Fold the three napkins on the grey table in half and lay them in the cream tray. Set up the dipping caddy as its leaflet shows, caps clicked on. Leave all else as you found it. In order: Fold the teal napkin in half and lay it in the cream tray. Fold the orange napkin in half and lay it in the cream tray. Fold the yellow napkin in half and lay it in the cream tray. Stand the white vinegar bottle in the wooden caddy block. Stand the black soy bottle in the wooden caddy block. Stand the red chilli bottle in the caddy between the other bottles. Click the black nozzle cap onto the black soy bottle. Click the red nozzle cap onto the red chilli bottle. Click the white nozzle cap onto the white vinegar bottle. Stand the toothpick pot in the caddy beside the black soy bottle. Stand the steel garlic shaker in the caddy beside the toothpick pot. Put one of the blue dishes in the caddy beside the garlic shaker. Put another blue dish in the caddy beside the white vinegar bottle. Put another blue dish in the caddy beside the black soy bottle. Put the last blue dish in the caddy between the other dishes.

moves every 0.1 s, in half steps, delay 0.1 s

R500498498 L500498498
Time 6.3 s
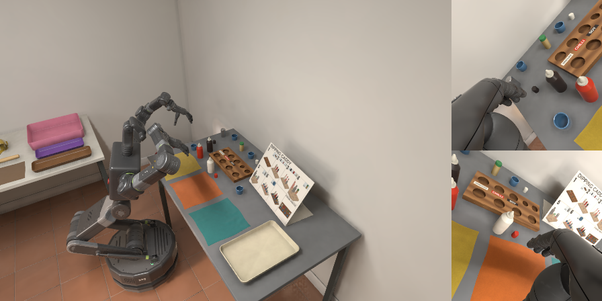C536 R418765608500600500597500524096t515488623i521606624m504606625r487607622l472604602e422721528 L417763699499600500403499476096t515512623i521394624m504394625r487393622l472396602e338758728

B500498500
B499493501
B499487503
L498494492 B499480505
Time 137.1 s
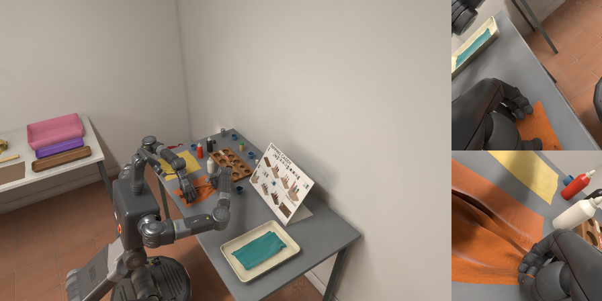C536 R475820589499600501451499587000t515543622i520556625m504556624r487553622l472554609e485783492 L433817562502600498451503587036t515480625i521428625m504429625r487428622l472426609e368769640

L499500496t500503500
L500504498
L500508498502500500500
L500510498
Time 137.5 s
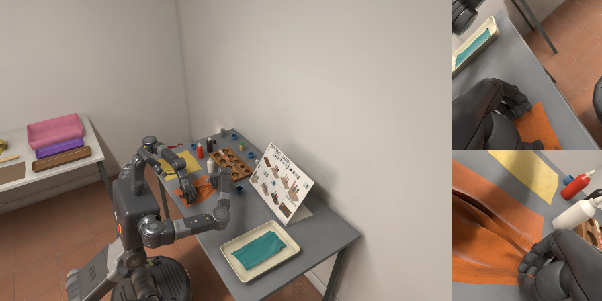C536 R475820589499600501451499587000t515543622i520556625m504556624r487553622l472554609e485783492 L433817561501600498451502587045t515483625i521423626m504423625r487422622l472420609e369769640

L499512496
L500510498
L500508498
L500506498
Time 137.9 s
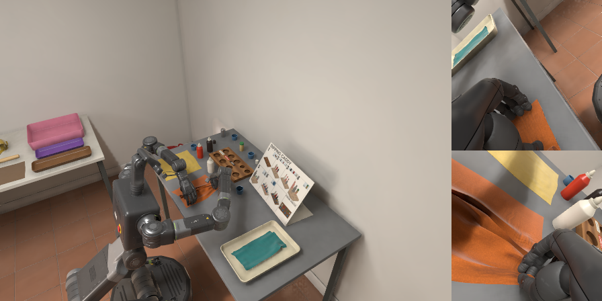C536 R475820589499600501451499587000t515543622i520556625m504556624r487553622l472554609e485783492 L433819561501600499451501587046t515483624i521422626m504423625r487422622l472420609e369770640

hold
hold
Lt500499500r500502500l500502500
L502504498t501494500i500503500m500501500r500506500l500506500
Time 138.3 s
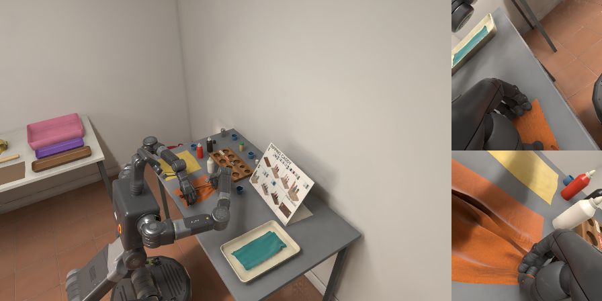C536 R475820589499600501451499587000t515543622i520556625m504556624r487553622l472554609e485783493 L433820561501600499451501587046t515484624i521422626m504423625r487422622l472420609e370770640

L501504496t501488498i500506499m500503499
L501504494t501486498i500507499
L503504493t501479496i500508498m500505499
L503504493t501484497i500506499r500502500l500502500
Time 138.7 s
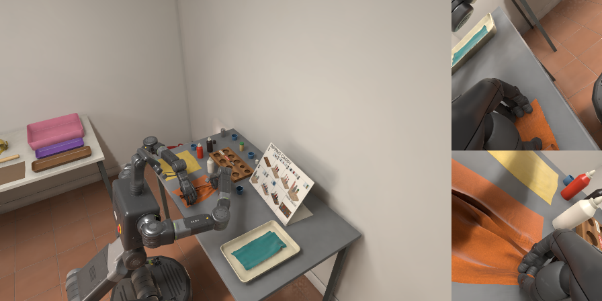C536 R475820589499600501451499587000t515543622i520556625m504556624r487553622l472554609e485783493 L433820561501600499451501587035t515477623i521429625m504425624r487428622l472426609e370770640

L503502493t501485497i500507499m500505500r500504500l500504500
Lm500505500r500505500l501505500
Lt500499500r500505500l501505500
Lt500504502i500501501r500504500l500504500
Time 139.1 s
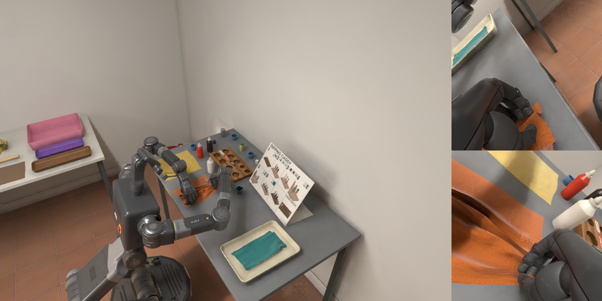C536 R475820589499600501451499587000t515543622i520556625m504556624r487553622l472554609e485783493 L434820560501600499451502587012t516460620i521436624m504431624r487432622l472430609e371771640

Lt499506502i500499501r500504500l500504500
Lt499506502m500502501
Lt499505502i500498501
Lt500505502r500501500l500501500
Lr500501500l500501500
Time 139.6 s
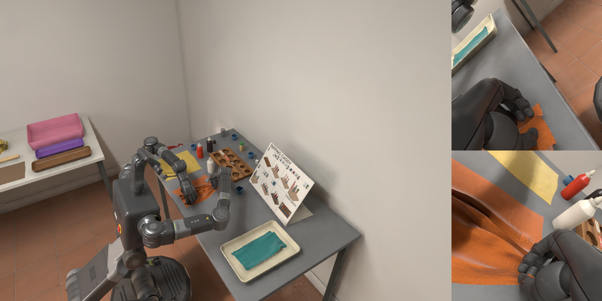C536 R475820589499600501451499587000t515543622i520556625m504556624r487553622l472555609e485783492 L434820560501600498451502587016t516466623i521436625m504433625r487437622l473435609e371771640

L500502498
Lt500507501i500497500m500499500r500497500l500497500
L499500496r500495500l500495500
Lt499508502i500498501l500495500
L500500498t500502501r500502500l500502500
Lt500494499i500503500m500502500
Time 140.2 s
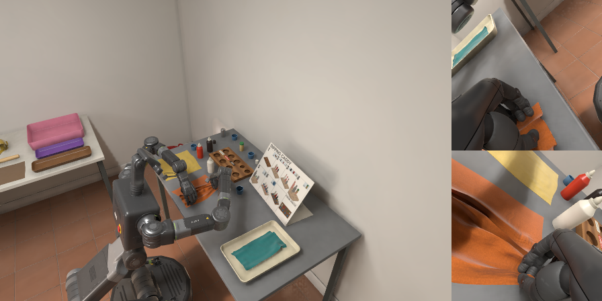C536 R475820589499600501451499587000t515543622i520556625m504556624r487553622l472555609e485783493 L434820560501600499451502587020t515468623i521434625m504433625r487433622l472431609e372770640

Lt501488497i500506498m500504499r500504500l500504500
Lt501488497i500507498m500504499l500502500
Lt501491497i499507498m500504499r500502500l500502500
Lt500494498i500505499r500502500l500502500
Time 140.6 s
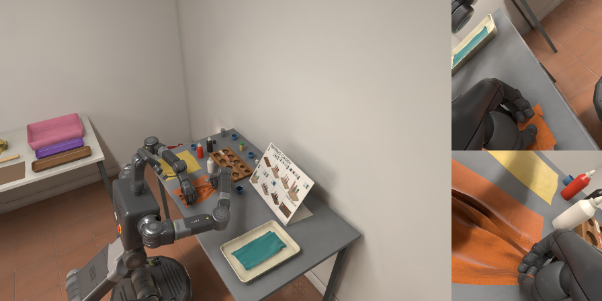C536 R475820589499600501451499587000t515543622i520556625m504556624r487553622l472554609e485783493 L434820560501600499451502587005t516457621i521439624m504436624r487437622l472435609e371771640

Lm500503500r500502500l500502500
Lr500502500l500502500
Lt500496499i500504499m500502500r500502500l500502500
Lm500502500l500502500
Lr500502500
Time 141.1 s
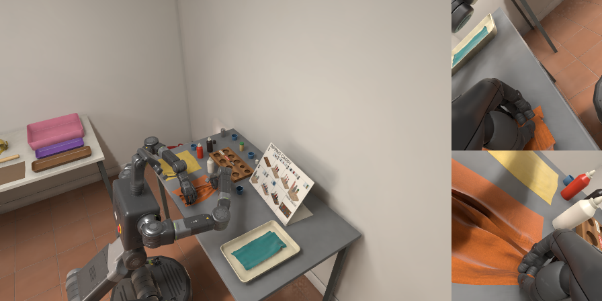C536 R475820589499600501451499587000t515543622i520556625m504556624r487553622l472555609e485783492 L434820560501600499451502587000t516455620i521441624m504440624r487441622l472439609e371770640

Lt500496499i499505499l500501500
Lt500495498m500502499l500501500
Lr500501500
Li500506498m500502499r500501500l500501500
Lm500502500
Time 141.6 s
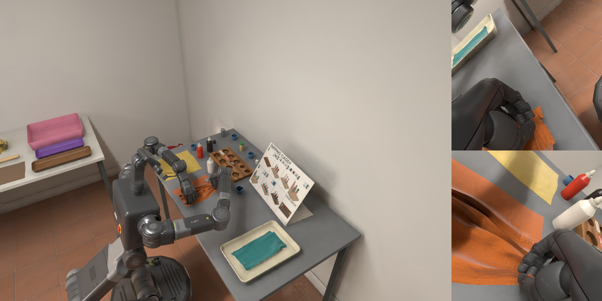C536 R475820589499600501451499587000t515543622i520556625m504556624r487553622l472554609e485783492 L434820560501600499451502587000t516455621i521441624m504441624r487443622l472441609e371770640

hold
Lt501494498
Lr500501500l500501500
Lm500502499
R500498500 L498496498
R500496500 L498494498
R500492500 L498490500t500494498
R498488498i500493497 L498488500
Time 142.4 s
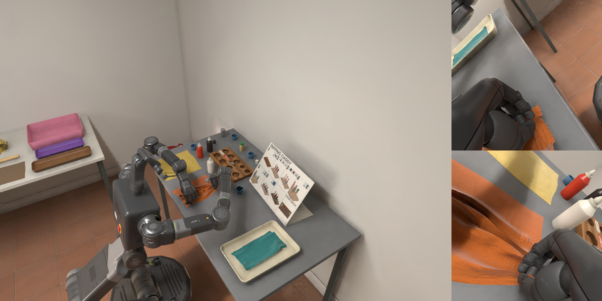C536 R475819589499600501451499587000t515543622i520556625m504556624r487553622l472554609e485783493 L434819560501600499451502587000t516454621i521441624m504442624r487444622l472442609e371770640

R498484498 L498486500
R498482498 L496484501
R498478498 L496480501i500507498
R498476498 L495476503
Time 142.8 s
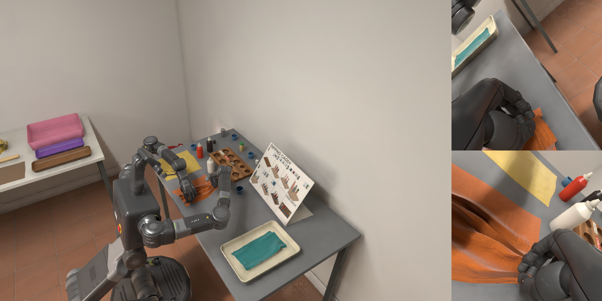C536 R474816590500600501451499587000t515543622i521557625m504556624r487553622l472554609e485781493 L433816561501600499451502587000t516454621i521441624m504442624r487444622l472442609e370769640

R498474500e499482504 L495474503r500501500e490486500
R498472500e499482504 L495474503t500493498m500502500l501501500e490484500
R498470500e499482506 L495472503
R498472498e499488506 L495474503t500493497
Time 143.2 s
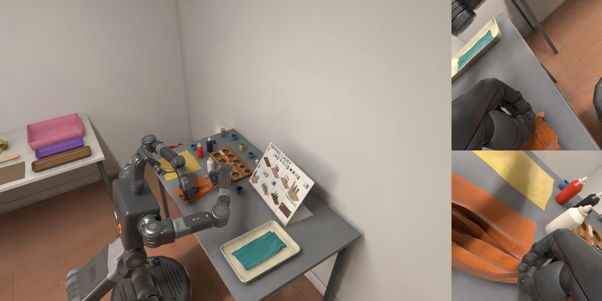C536 R474812590499600501451499587000t515543622i521557625m504556624r487553622l472554609e485778494 L432812562501600499451502587000t516454621i521441625m504442624r487445622l472442609e369767640

R500476498e499490504 L497476503t500492497i499508498m500503499r500501500l500501500
R500480498e499490504 L497482503
R500488498 L498488500l500501500
L498494498i500509497m501503499r500501500l500501500
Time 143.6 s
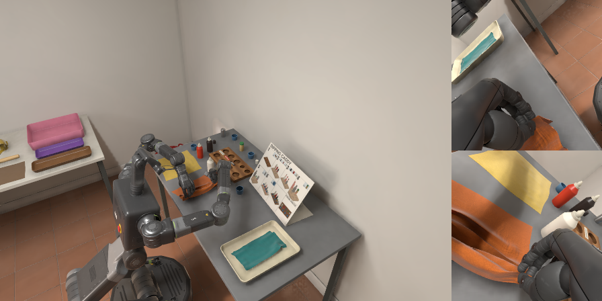C536 R474808590500600501451499587000t515543622i521557625m504556624r487553622l472554609e485776494 L432808563501600499451502587000t516454622i521441625m504443624r487446622l473443609e367765640

hold
Ll500501500
Lt500491496i499509497
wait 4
R500492498 L500492498
R498482498 L498484498
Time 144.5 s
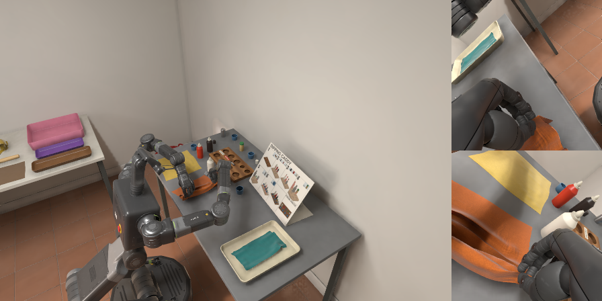C536 R474808590499600501451499587000t515543622i521557625m504556624r487553622l472554609e485776494 L432808563501600499451502587000t517454622i521441625m504443624r487446622l473445609e367765640

R498466498 L496468501
R498456498 L492456502
R498448498 L493448504
R497446497 L491446504
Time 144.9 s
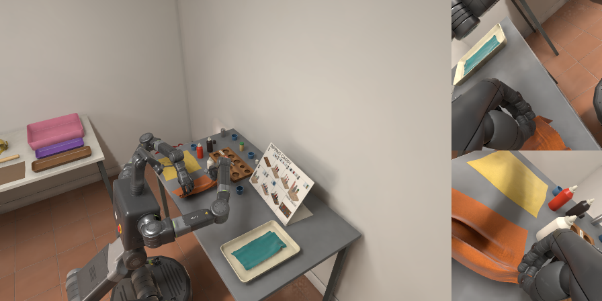C536 R474802590499600501451499587000t515543622i521557625m504556624r487553622l472554609e484773495 L431802563501600499451502587000t517454622i521441625m504443624r487446622l473445609e366763640

R497444497 L493444504
R497446497 L493444504e493476497
R498446498 L493446504
R498450498 L492450502
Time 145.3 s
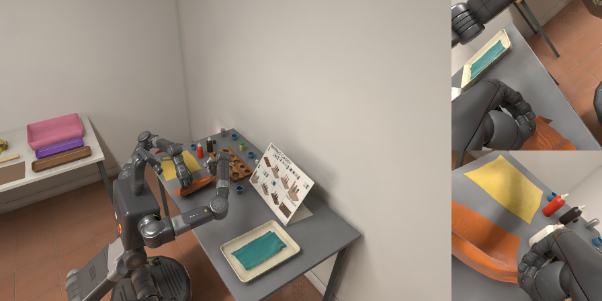C536 R474791590499600501451499587000t515543622i521557625m504556624r487553622l472554609e483766497 L429790565501600499451502587000t517454622i521441625m504443624r487446622l473445609e364758640

R498460498e493474508 L492462502
R498472498e495480503 L496472499
hold
hold
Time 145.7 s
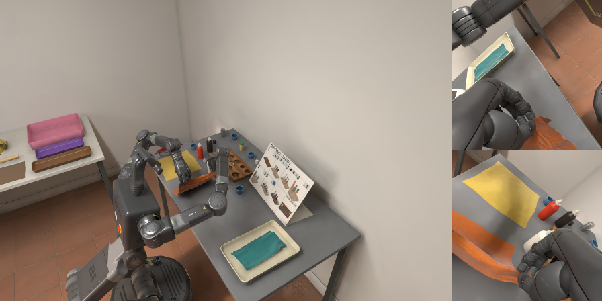C536 R473785591499600501451499587000t515543622i521557625m504556624r487553622l472554609e483763498 L428785565501600499451502587000t517454622i521441625m504443624r487446622l473445609e364757640

L500498498
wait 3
R499496496
R499490496e495504507 L497492497
R499474496502500500500e488504511 L497478497e510510500
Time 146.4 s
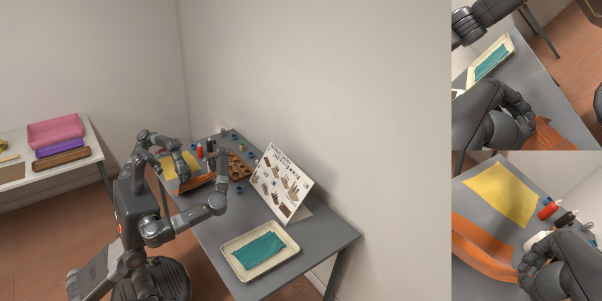C536 R473785591499600501451499587000t515543622i521557625m504556624r487553622l472554609e482762498 L429785566501600499451502587000t517454622i521441625m504443624r487446622l473445609e364757639

R497458495e479496515 L497460495502500498500e516510497
R495444495502500498500e471480517 L497448495e517502492
R495438497e465468520 L497438497e512486489
R499436496e465460520 L497438497e512480487
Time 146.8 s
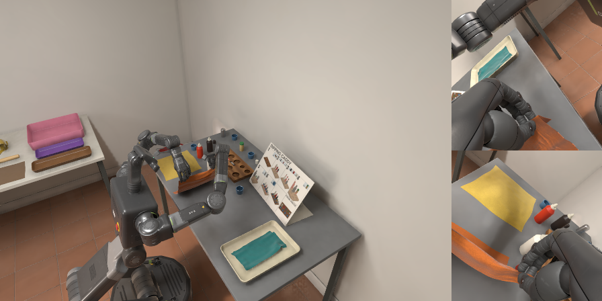C536 R473778590500600502451498587000t515543622i521557625m504556624r487553622l472554609e479761500 L428778565502600499451502587000t517454622i521441625m504443624r487446622l473445609e366757639

R502444498e469458515 L500444498e508476488
R502456498e472460510 L500456498e504474489
R500456498e474460510 L502456498e502474489
R500458498e474460510 L500456498e502474489
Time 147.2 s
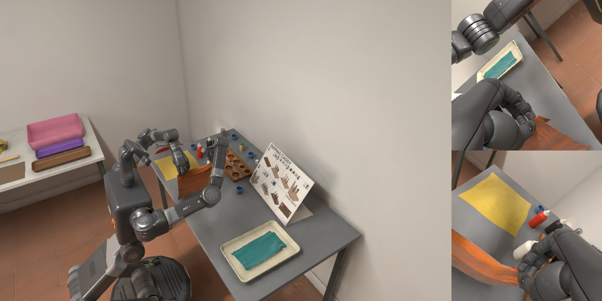C536 R473766590500600502451498587000t515543622i521557625m504556624r487553622l472554609e472752503 L428767565502600499451502587000t517454622i521441625m504443624r487446622l473445609e367751636

R500456498e474458510 L500454498e504474489
R502456498e474458510 L500456498e504474489
R500456498e474458512 L502458498e504476489
R500460498e474460512 L502458498500500502500e506478489
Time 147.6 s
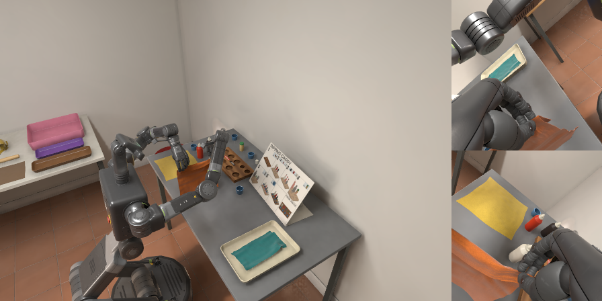C536 R473759590500600502451498587000t515543622i521557625m504556624r487553622l472554609e468745504 L428759565502600499451502587000t517454622i521441625m504443624r487446622l473445609e368747634

R502464498500500500500e474462512 L502462498e505482487
R502474498e476472511 L502474498e503492487
R502490498e484490510 Le506506490
R500498498500500500500
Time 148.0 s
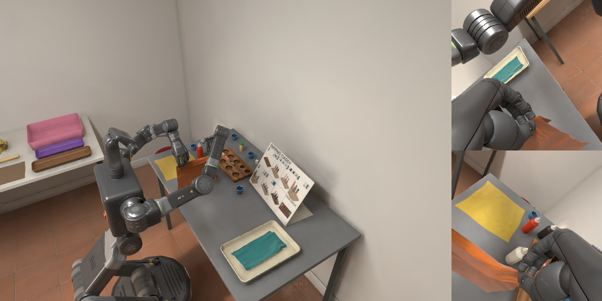C536 R473752590500600502451499587000t515543622i521557625m504556624r487553622l472554609e464739506 L428752565501600499451502587000t517454622i521441625m504443624r487446622l473445609e368743632

hold
hold
R499494496
hold
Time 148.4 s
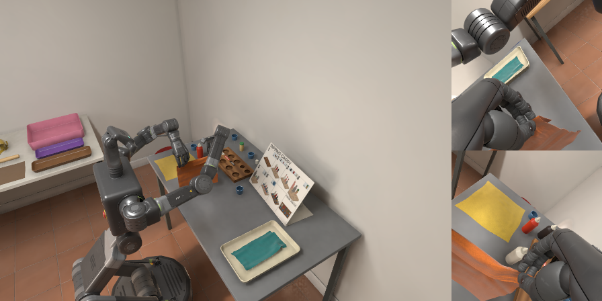C536 R474753591500600501451499587000t515543622i521557625m504556624r487553622l472554609e463739507 L429752566501600499451501587000t517454622i521441625m504443624r487446622l473445609e369745631

hold
hold
hold
hold
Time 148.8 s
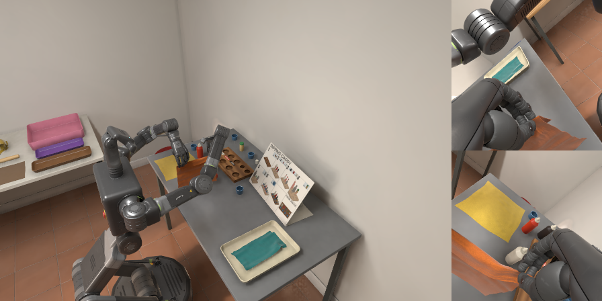C536 R473752591500600501451499587000t515543622i521557625m504556624r487553622l472554609e463739507 L428752565501600499451501587000t517454622i521441625m504443624r487446622l473445609e369745631

hold
hold
hold
hold
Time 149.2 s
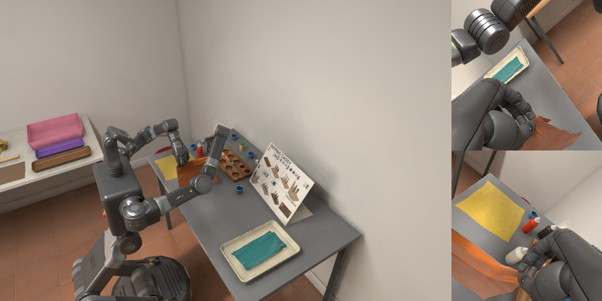C536 R473752591500600501451499587000t515543622i521557625m504556624r487553622l472554609e463739507 L429752566501600499451501587000t517454622i521441625m504443624r487446622l473445609e369744631

hold
hold
hold
hold
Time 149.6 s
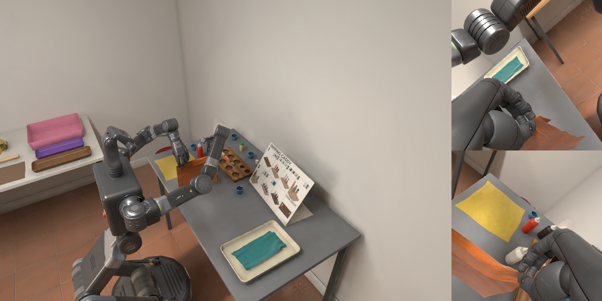C536 R473752591500600501451499587000t515543622i521557625m504556624r487553622l472554609e463739507 L429752566501600499451501587000t517454622i521441625m504443624r487446622l473445609e369744631

hold
hold
hold
hold
B500498500
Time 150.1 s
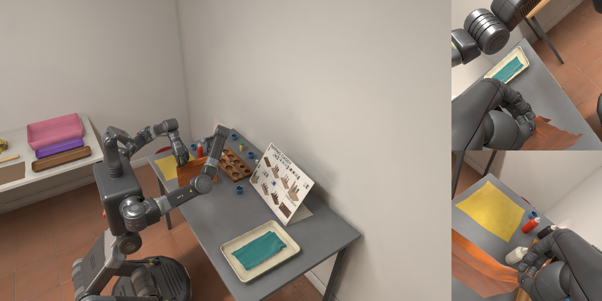C536 R473752591500600501451499587000t515543622i521557625m504556624r487553622l472554609e463739507 L429752566501600499451501587000t517454622i521441625m504443624r487446622l473445609e369744631

B501492500
B503482500
R502498491500500502500 B505470500
B506459500
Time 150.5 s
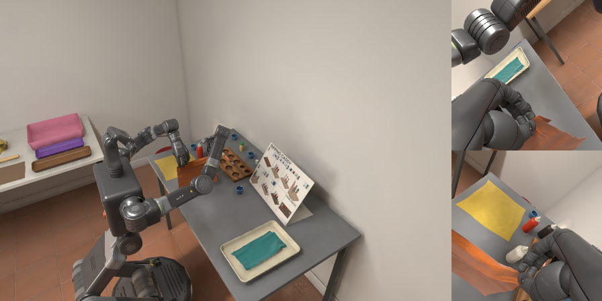C536 R475752589500600501451499587000t515543622i521557625m504556624r487553622l472554609e465739504 L430752564501600498451502587000t517454622i521441625m504443624r487446622l473445609e372744628

B507451500
R501496494 B508444499
B509438499
B510434500
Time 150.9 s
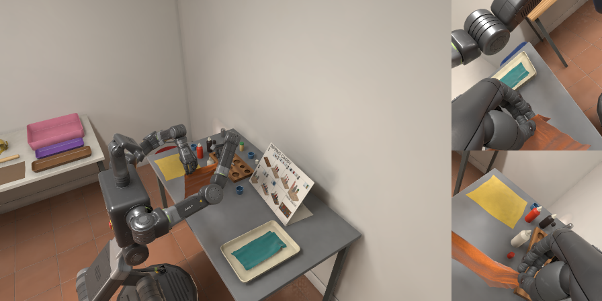C536 R490752569499600501451498587000t515543622i521557625m504556624r487553622l472554609e482739482 L445752544501600499451501587000t517454622i521441625m504443624r487446622l473445609e388744607

B510432500
B510433500
B510434499
B509438500
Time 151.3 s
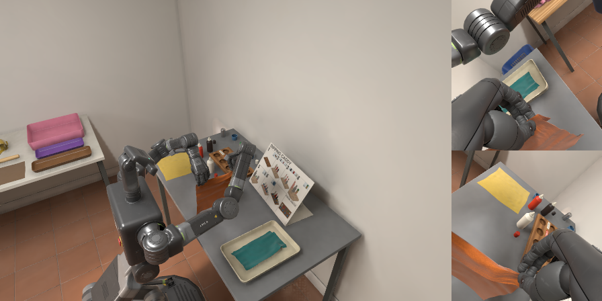C536 R508752546499600501451498587000t515543622i521557625m504556624r487553622l472554609e499739460 L463752521501600499451501587000t517454622i521441625m504443624r487446622l473445609e406744584

B508443500
B507452500
B506461499
B505471499
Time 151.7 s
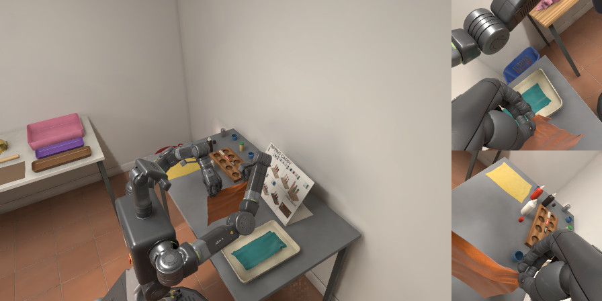C536 R521752529499600502451498587000t515543622i521557625m504556624r487553622l472554609e510739446 L476752504501600499451501587000t517454622i521441625m504443624r487446622l473445609e416744570

B503482500
B501492500
hold
hold
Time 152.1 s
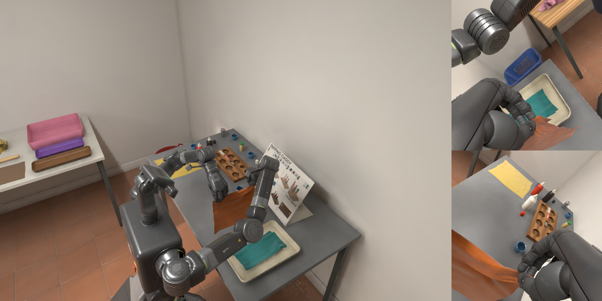C536 R526752522499600501452498588000t515543622i521557625m504556624r487553622l472554609e515739439 L481752497501600499452501588000t517454622i521441625m504443624r487446622l473445609e422744563

hold
hold
hold
hold
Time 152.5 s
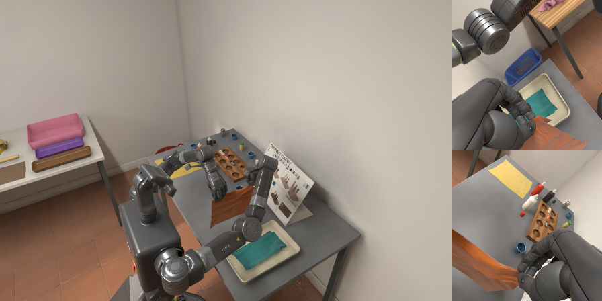C536 R526752523499600501452499588000t515543622i521557625m504556624r487553622l472554609e515739439 L481752498501600499452501588000t517454622i521441625m504443624r487446622l473445609e422744563

hold
hold
hold
hold
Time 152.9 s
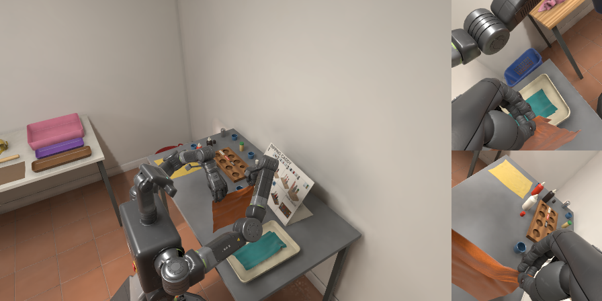C536 R526752522499600501452498588000t515543622i521557625m504556624r487553622l472554609e515739439 L481752497501600499452501588000t517454622i521441625m504443624r487446622l473445609e422744563

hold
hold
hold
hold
